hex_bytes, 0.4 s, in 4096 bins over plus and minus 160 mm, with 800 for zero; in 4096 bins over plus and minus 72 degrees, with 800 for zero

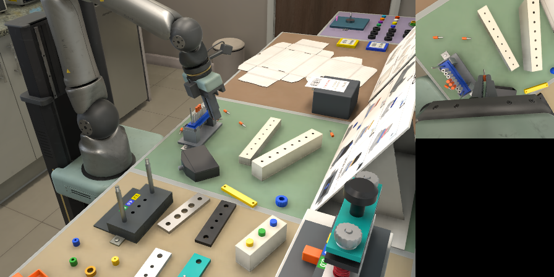R -12 523 937, 25 97 4, 55 -11 -83, 6. Camera 623, -3 54 84, 100 6 0

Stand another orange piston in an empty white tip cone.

86F70A7387D8664747FFF
